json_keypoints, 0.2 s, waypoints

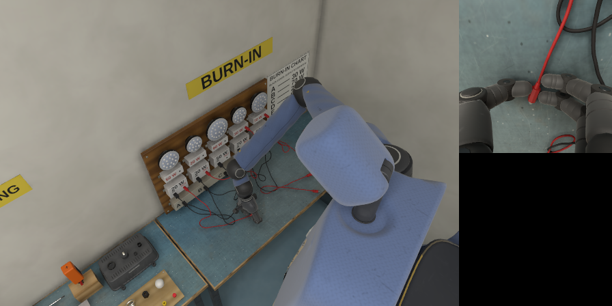R 561 -298 0, -5 -10 -99, 96 -29 -2, 11, tips 0 -17 156, 15 17 156, -15 15 158. Base. Camera 8 395 1424, 47 -50 -73, -78 -61 -8
{"arm": {"points": [566.7, -286.4, 119.2, 545.9, -294.0, 0.2, 575.4, -303.0, -0.3], "thumb": [0.0, -16.8, 156.3], "index": [15.2, 17.5, 155.8], "middle": [-15.2, 15.4, 158.5]}, "base": [0.0, 0.0, 0.000]}

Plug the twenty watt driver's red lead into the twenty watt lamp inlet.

{"arm": {"points": [564.6, -285.7, 116.6, 547.8, -296.2, -2.2, 567.1, -301.7, -2.7], "thumb": [0.0, -10.8, 153.3], "index": [15.2, 11.5, 156.8], "middle": [-15.2, 9.4, 156.5]}}
